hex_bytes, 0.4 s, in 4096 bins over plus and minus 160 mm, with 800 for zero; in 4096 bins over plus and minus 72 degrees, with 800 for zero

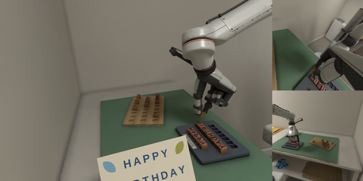R 224 341 676, -19 98 12, 87 11 48, 5, tips 22 47 177, 23 83 178, 9 64 89, -15 61 79, -31 60 72. Base. Camera 431, -3 34 94, 100 9 0

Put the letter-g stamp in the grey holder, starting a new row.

6BB8BE8197C48429AEFFF800800800800800800800800800800800800800800800800800800
